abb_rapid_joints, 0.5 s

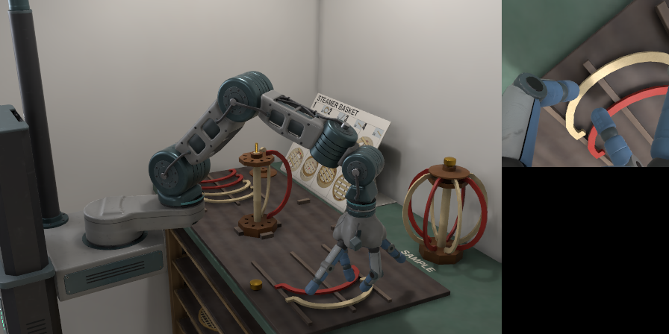R joints 21 36 36 85 0 59 -148, 456 -438 75, 0 0 -100, -2 100 0, 26, tips 0 -22 158, 124 0 138, 0 23 157, -124 0 138. Torso joints 571. Base. Camera -287 -1317 753, 45 82 -35, 87 -49 -2
MoveAbsJ [21.3,36.1,36.2,84.7,0.0,59.0,-148.4], vmax, fine, tool0;
g_MoveTo 26.1;
Set_thumb [0.0,-22.4,157.7];
Set_index [123.8,0.0,138.3];
Set_middle [0.0,22.7,157.2];
Set_ring [-123.8,0.0,138.3];
Set_torso [570.7];
Set_base [0.0,0.0,0.0];

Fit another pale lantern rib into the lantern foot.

MoveAbsJ [21.3,36.7,39.7,87.2,0.0,53.1,-148.5], vmax, fine, tool0;
g_MoveTo 26.3;
Set_index [123.6,0.0,138.2];
Set_middle [0.0,23.1,157.2];
Set_ring [-123.6,0.0,138.3];
